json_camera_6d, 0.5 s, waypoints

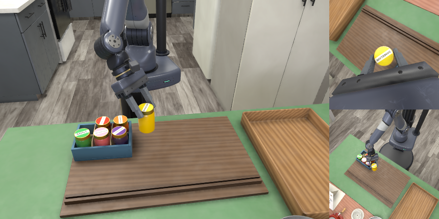R -60 0 789, 48 85 23, -55 49 -68, 53. Base. Camera 662, 0 -81 -58
{"arm": {"position": [-0.060, 0.000, 0.789], "rotation": [0.689, -0.199, -0.697, -0.548, 0.487, -0.680], "gripper": 0.053}, "base": [0.000, 0.000, 0.000]}

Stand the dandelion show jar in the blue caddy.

{"arm": {"position": [-0.249, -0.036, 0.822], "rotation": [0.648, -0.166, -0.743, -0.618, 0.455, -0.641], "gripper": 0.044}, "base": [0.000, 0.000, 0.000]}
